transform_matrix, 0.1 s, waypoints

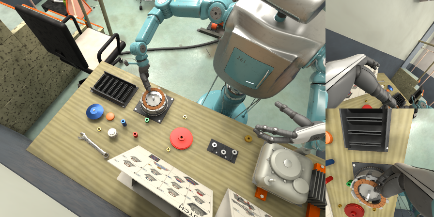R 474 -362 89, 45 83 -33, -20 -27 -94, 0, tips 15 42 124, 21 55 126, 4 53 125. L 481 153 464, -8 -96 -26, -99 10 -7, 96, tips 15 12 123, 21 -106 124, 4 -106 125. Base. Camera 855 53 977, -34 -28 -90, -63 78 -1
right matrix: 0.869 -0.204 0.451 0.474 -0.493 -0.268 0.828 -0.362 -0.048 -0.941 -0.334 0.089; gripper: 0.000; thumb: 0.015 0.042 0.124; index: 0.021 0.055 0.126; middle: 0.004 0.053 0.125
left matrix: -0.095 -0.992 -0.078 0.481 -0.251 0.099 -0.963 0.153 0.963 -0.072 -0.258 0.464; gripper: 0.096; thumb: 0.015 0.012 0.123; index: 0.021 -0.106 0.124; middle: 0.004 -0.106 0.125
base: 0.000 0.000 0.000

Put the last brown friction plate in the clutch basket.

right matrix: 0.867 -0.245 0.435 0.473 -0.496 -0.322 0.807 -0.362 -0.058 -0.915 -0.400 0.089; thumb: 0.016 0.046 0.122; index: 0.022 0.051 0.124; middle: 0.006 0.051 0.124
left matrix: -0.095 -0.992 -0.078 0.481 -0.250 0.099 -0.963 0.153 0.963 -0.072 -0.258 0.464
